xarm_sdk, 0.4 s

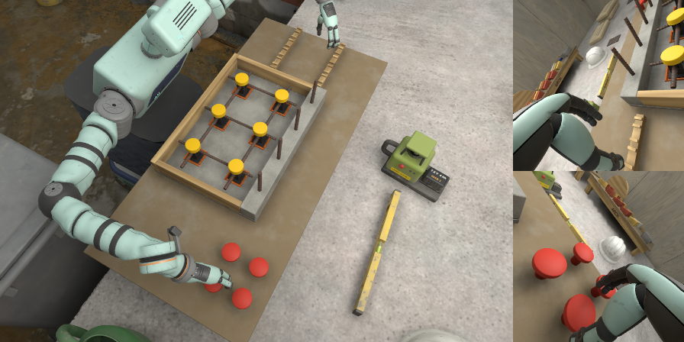R 653 -474 273, 0 1 -100, 96 26 0, 68, tips 13 -1 105, 18 80 105, 4 80 106. L 588 346 363, 0 0 -100, -82 57 0, 54, tips 13 -6 104, 17 -73 105, 4 -73 105. Base. Camera 843 -592 1217, -22 41 -88, 88 48 0
right.set_servo_cartesian([653.4, -473.5, 273.0, 179.9, -0.3, 105.3])
right.set_gripper_position(722)
right.move_thumb(12.8, -1.3, 104.6)
right.move_index(17.8, 79.8, 105.4)
right.move_middle(3.7, 79.7, 105.6)
left.set_servo_cartesian([587.7, 345.7, 363.1, 179.9, -0.1, -124.7])
left.set_gripper_position(571)
left.move_thumb(13.1, -6.0, 104.5)
left.move_index(17.4, -72.5, 105.0)
left.move_middle(3.6, -72.9, 105.3)
base.move(0.0, 0.0, 0.0)

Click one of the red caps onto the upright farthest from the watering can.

right.set_servo_cartesian([653.2, -473.6, 266.2, 180.0, 0.0, 105.0])
right.set_gripper_position(642)
right.move_thumb(12.8, 2.7, 104.6)
right.move_index(17.9, 74.8, 105.4)
right.move_middle(3.7, 75.7, 105.6)
left.set_servo_cartesian([587.6, 345.9, 362.9, 180.0, -0.2, -124.7])
left.set_gripper_position(573)
left.move_thumb(13.2, -6.1, 104.5)
left.move_index(17.3, -72.2, 105.0)
left.move_middle(3.6, -73.1, 105.3)
